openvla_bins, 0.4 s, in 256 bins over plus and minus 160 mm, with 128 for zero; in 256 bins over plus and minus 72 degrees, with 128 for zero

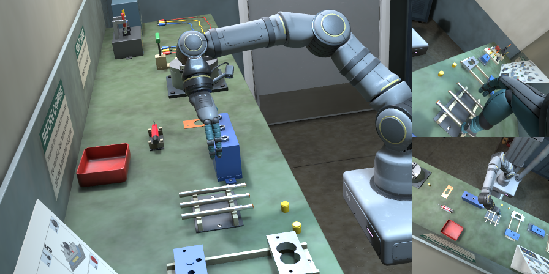R 18 17 1237, 14 89 43, 10 42 -90, 67, tips 13 -1 105, 18 78 106, 3 80 105. Base. Camera 685, -11 -90 -42

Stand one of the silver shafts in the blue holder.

125 170 148 128 128 128 123 128 137 128 128 120 128 128 118 128 128 128 128
